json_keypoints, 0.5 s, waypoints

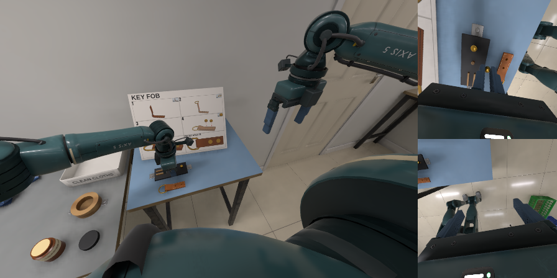R 320 -358 287, 0 0 -100, 0 -100 0, 110. L 464 -28 45, 1 0 -100, -99 14 -1, 12. Base. Camera 106 -33 525, 68 -29 -68, -39 -92 0
{"right": {"points": [320.3, -358.2, 407.4, 320.3, -293.4, 287.4, 320.2, -423.4, 287.5]}, "left": {"points": [462.9, -27.7, 164.9, 448.3, -25.9, 44.7, 479.9, -30.4, 45.1]}, "base": [0.0, 0.0, 0.000]}

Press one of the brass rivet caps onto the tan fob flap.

{"right": {"points": [320.2, -358.1, 407.5, 320.2, -293.3, 287.4, 320.1, -423.3, 287.6]}, "left": {"points": [420.7, -21.0, 158.8, 411.6, -20.0, 38.7, 431.4, -22.8, 38.8]}, "base": [-0.2, 0.2, 0.000]}
